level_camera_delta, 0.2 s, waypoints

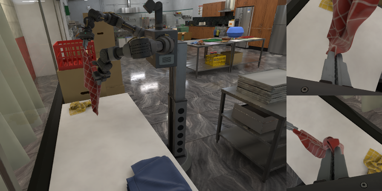R -466 188 1425, -17 83 -54, -96 -1 29, 3. L -333 407 1197, -40 77 50, 79 0 61, 2. Base. Camera 1604, -2 40 92, 100 5 0

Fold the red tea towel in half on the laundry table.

R503528506504484499502 L504487472495509496503 B500500500
